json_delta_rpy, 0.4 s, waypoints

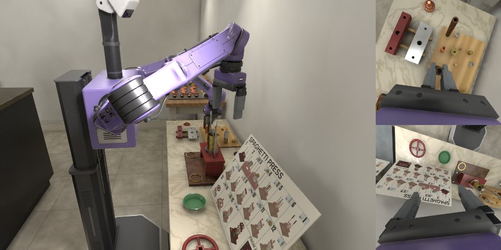R 439 -312 412, 0 0 -100, -41 91 0, 94. L 515 255 121, -6 43 -90, 99 15 0, 17. Base. Camera 229 -991 673, 12 90 -41, 99 -12 1

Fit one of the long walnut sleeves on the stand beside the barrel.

{"right": {"position": {"x": -0.2, "y": -0.1, "z": 0.1}}, "left": {"position": {"x": 2.6, "y": -22.1, "z": 103.2}, "rotation": {"roll": 0.3, "pitch": 0.2, "yaw": -1.0}, "grip": 0.00}}
